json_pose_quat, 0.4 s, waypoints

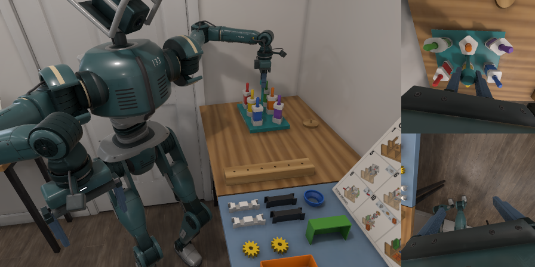R 412 -298 245, 0 0 -100, 0 -100 0, 110. L 110 615 185, 0 0 -100, 70 -71 0, 31. Base. Camera 838 -333 660, -68 51 -53, 64 77 -7
{"right": {"position": [0.412, -0.298, 0.245], "rotation": [0.001, -1.000, 0.000, -0.002], "gripper": 0.110}, "left": {"position": [0.110, 0.615, 0.185], "rotation": [0.001, 0.926, 0.378, -0.001], "gripper": 0.031}, "base": [0.000, 0.000, 0.000]}

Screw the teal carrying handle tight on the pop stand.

{"right": {"position": [0.413, -0.298, 0.246]}, "left": {"position": [0.111, 0.616, 0.187], "rotation": [0.001, 0.929, 0.370, 0.002], "gripper": 0.000}}
